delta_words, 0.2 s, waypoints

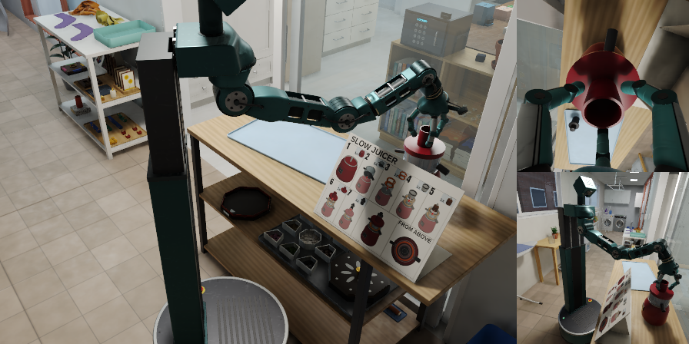R 549 802 1383, 0 100 0, -91 0 -41, 61, tips 0 -39 152, 34 20 152, -33 19 152. Base. Camera 1060, 0 56 83, 100 0 0

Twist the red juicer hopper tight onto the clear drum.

R left 1 up 1 near 1 ccw 14 open 1t500500500i500500500m500500500
